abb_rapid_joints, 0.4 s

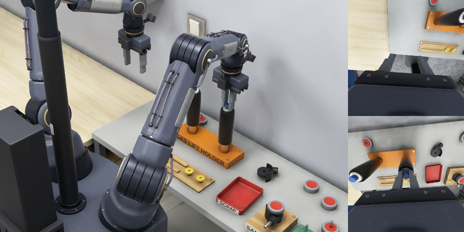R joints -30 47 -21 69 -4 71 16, 560 -80 222, 0 0 -100, 0 -100 0, 17. L joints -9 15 -4 95 -20 72 12, 442 237 284, 0 0 -100, 0 -100 0, 66. Torso joints 540. Base. Camera -648 -991 1240, 59 56 -58, 70 -72 1
T_ROB_R: MoveAbsJ [-29.9,47.4,-20.9,68.9,-4.4,71.0,16.4], vmax, fine, tool0;
T_ROB_R: g_MoveTo 16.9;
T_ROB_L: MoveAbsJ [-9.4,15.2,-3.8,95.4,-20.0,72.3,12.3], vmax, fine, tool0;
T_ROB_L: g_MoveTo 66.1;
Set_torso [540.0];
Set_base [0.0,0.0,0.0];

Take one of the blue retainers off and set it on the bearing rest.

T_ROB_R: MoveAbsJ [-30.4,46.3,-21.0,67.2,-4.6,73.8,16.4], vmax, fine, tool0;
T_ROB_R: g_MoveTo 0.3;
Set_base [-0.1,-0.1,0.0];
